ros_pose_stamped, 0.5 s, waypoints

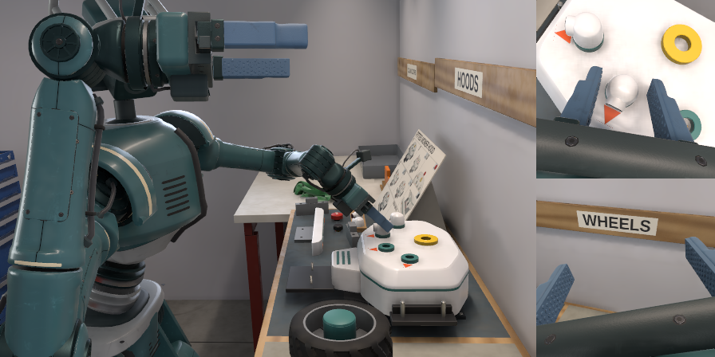R 374 -398 545, 97 22 -7, 23 -94 25, 110. L 514 191 159, 66 20 -72, 28 -96 0, 46. Base. Camera 424 -925 550, -14 96 -24, 99 13 -7
right_pose: {position: {x: 0.3740, y: -0.3984, z: 0.5450}, orientation: {x: 0.711, y: 0.172, z: 0.682, w: 0.012}}
right_gripper: {position: 0.1100}
left_pose: {position: {x: 0.5143, y: 0.1911, z: 0.1593}, orientation: {x: -0.919, y: -0.133, z: -0.368, w: 0.054}}
left_gripper: {position: 0.0456}
base: {forward: 0.0000, left: 0.0000, turn_left: 0.000}

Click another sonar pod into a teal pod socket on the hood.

right_pose: {position: {x: 0.3739, y: -0.3983, z: 0.5448}, orientation: {x: 0.711, y: 0.172, z: 0.682, w: 0.012}}
left_pose: {position: {x: 0.5115, y: 0.2238, z: 0.1789}, orientation: {x: -0.920, y: -0.133, z: -0.364, w: 0.055}}
base: {forward: 0.0000, left: -0.0001, turn_left: 0.000}
